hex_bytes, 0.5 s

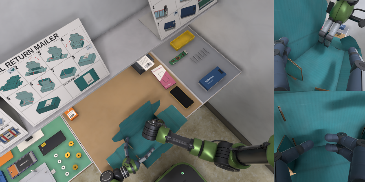R 39 1202 279, -19 98 1, -75 -14 -64, 21, tips 0 -20 129, 12 19 130, -12 18 130. L -31 1160 197, 39 12 91, 92 -8 -38, 126, tips 0 75 146, 12 -74 146, -12 -73 147. Base. Camera 2052, -4 91 41, 100 4 0

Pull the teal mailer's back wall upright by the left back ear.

A0584B5A042E92C881C9C8007E37F880080F8048008128017F280F7F780181D7FB000800800800800800800800800800800800800
